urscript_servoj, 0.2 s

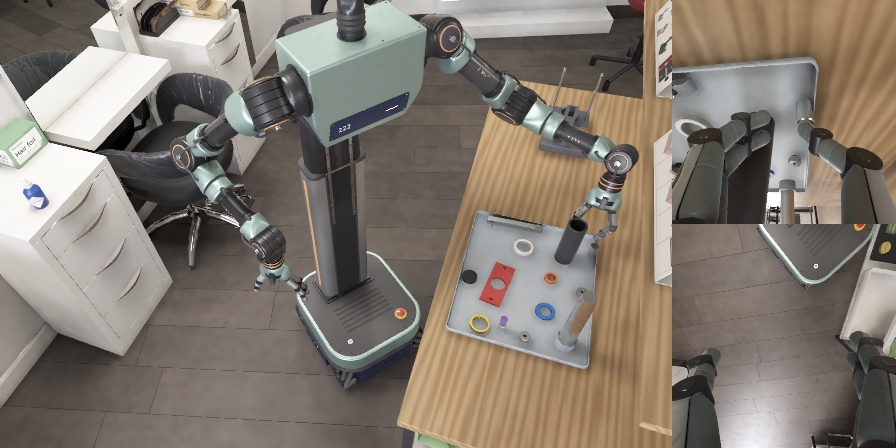R joints -49 31 119 22 -68 -34, 159 -338 816, 0 0 -100, 64 77 0, 126, tips 0 -75 146, 12 74 147, -12 74 147. L joints 20 39 60 -124 82 11, 519 486 911, 18 -30 -94, 85 53 -1, 27, tips 0 23 145, 12 -22 147, -12 -22 146. Torso joints 850. Base. Camera 1017 -549 2129, -58 28 -77, 50 87 -6
servoj([-0.8484, 0.5492, 2.0820, 0.3793, -1.1827, -0.5942]) # right
rq_move(0) # right
set_thumb([0.000, -0.075, 0.146]) # right
set_index([0.012, 0.074, 0.147]) # right
set_middle([-0.012, 0.074, 0.147]) # right
servoj([0.3576, 0.6811, 1.0422, -2.1592, 1.4347, 0.1975]) # left
rq_move(200) # left
set_thumb([0.000, 0.023, 0.145]) # left
set_index([0.012, -0.022, 0.147]) # left
set_middle([-0.012, -0.022, 0.146]) # left
set_torso([0.850])
set_base([0.000, 0.000, 0.0000])

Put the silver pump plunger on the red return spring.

servoj([-0.8515, 0.5497, 2.0835, 0.3786, -1.1803, -0.5929]) # right
servoj([0.5049, 0.6292, 0.8696, -2.2513, 1.4326, 0.1239]) # left
set_index([0.012, -0.021, 0.147]) # left
set_middle([-0.012, -0.021, 0.146]) # left
set_base([0.000, 0.000, -0.0002])
